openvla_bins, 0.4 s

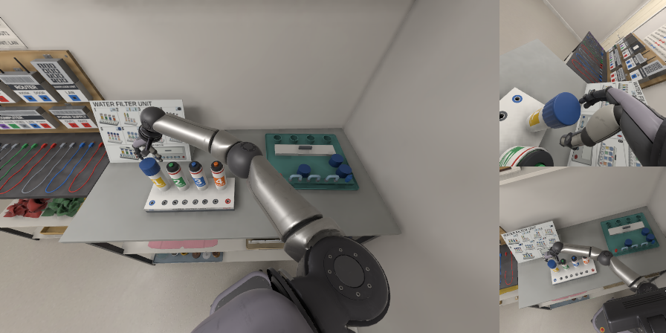R -368 -33 620, 1 62 78, -97 -18 15, 63, tips 12 2 105, 20 76 106, 5 77 105, -8 34 55. Base. Head -31 52. Camera 675, 0 -62 -79

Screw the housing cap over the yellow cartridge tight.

125 137 126 128 128 128 198 128 128 128 128 128 128 128 128 128 128 128 128 128 128 128 128 128
